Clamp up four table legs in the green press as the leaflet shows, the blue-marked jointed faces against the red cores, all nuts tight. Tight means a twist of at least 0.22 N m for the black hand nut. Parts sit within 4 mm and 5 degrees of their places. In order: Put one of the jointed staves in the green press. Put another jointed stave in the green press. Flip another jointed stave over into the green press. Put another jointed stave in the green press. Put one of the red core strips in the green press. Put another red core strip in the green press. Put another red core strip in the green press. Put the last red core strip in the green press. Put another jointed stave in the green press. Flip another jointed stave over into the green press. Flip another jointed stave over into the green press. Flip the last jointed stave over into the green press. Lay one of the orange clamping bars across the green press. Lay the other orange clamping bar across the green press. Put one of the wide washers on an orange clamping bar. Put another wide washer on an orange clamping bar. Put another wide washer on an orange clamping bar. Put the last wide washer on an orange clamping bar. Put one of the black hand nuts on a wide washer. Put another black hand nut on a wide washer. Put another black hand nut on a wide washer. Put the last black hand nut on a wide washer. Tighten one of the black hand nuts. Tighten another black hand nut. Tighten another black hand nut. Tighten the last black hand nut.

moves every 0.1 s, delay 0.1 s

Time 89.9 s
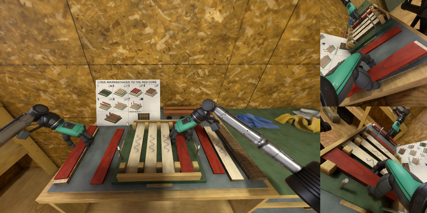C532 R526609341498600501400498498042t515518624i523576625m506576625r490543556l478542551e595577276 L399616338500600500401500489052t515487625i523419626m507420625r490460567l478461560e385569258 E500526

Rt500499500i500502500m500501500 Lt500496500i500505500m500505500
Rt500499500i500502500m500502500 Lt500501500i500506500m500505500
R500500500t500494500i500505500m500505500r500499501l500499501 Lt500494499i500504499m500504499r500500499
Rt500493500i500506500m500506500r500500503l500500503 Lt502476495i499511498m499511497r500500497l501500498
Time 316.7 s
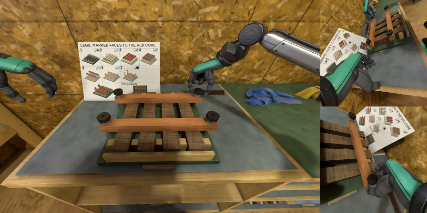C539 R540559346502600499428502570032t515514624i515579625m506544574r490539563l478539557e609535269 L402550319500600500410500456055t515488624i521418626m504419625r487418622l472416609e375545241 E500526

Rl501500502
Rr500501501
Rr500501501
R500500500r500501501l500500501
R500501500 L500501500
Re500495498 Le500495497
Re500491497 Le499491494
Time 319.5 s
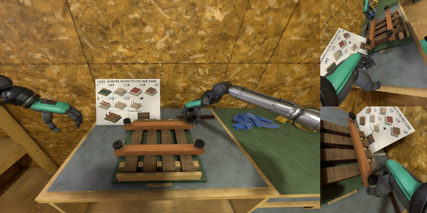C532 R540591360502600499428502570032t515514624i515579625m506544574r490540566l479539559e606547277 L402582333500600500410500456055t515488624i521418626m504419625r487418622l472416609e375553245 E500526

Lt500514501i497484500m501529479r501524488l503517499
Lt500519499i495481498m502535460r502540465l506539484
Lt500517498i496485497m502523457r502532452l506542462
Lm501508476l503523455
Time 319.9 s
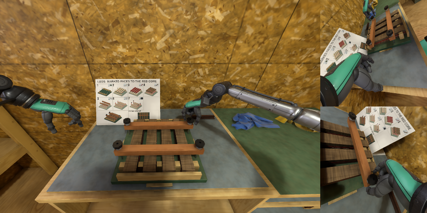C532 R540591360502600499428502570032t515514624i515579625m506544574r490540566l479539559e606547277 L402582333500600500410500456062t515502625i518402626m505449602r488446606l476438606e375553245 E500526

Lm500502492
Lm500500496r501500497
Lr501500498l500499497
Lr500500498
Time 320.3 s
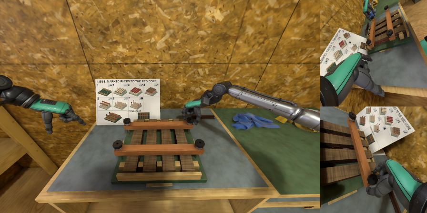C532 R540590360502600499428502570032t515514624i515579625m506544574r490540566l479539559e606547277 L402582333500600500410500456071t515512623i515395624m506457577r490461570l478461561e375553245 E500526

Lr500499496
Ll501500499
hold
hold
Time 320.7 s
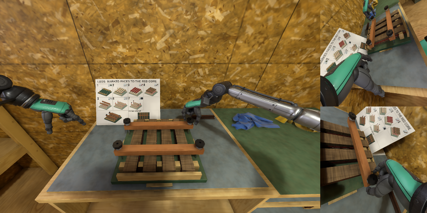C532 R540590360502600499428502570032t515514624i515579625m506544574r490540566l479539559e606547277 L402581333500600500410500456072t515512623i515395624m506456574r490460566l479461560e375553245 E500526

L509500504500498500500t500495502i499512502
L519500508500496500500t500489502i499517502
L531501513500495500500t500488501i500516501
L540501518500493500500t500489500i500511500
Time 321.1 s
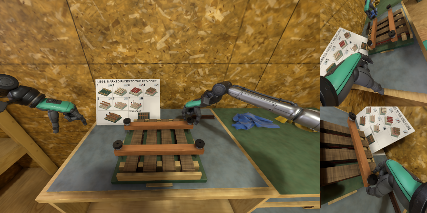C532 R540590360502600499428502570032t515514624i515579625m506544574r490540566l479539559e606547277 L407582335500600500412500453058t515505625i515409626m506457574r490460566l479461559e376554247 E500526

L545502520500492500500i500511500
L547501521501492500500t500494499i500505500
L548501521501492500500t500490500i500505500
L548501521501491500500t500489500
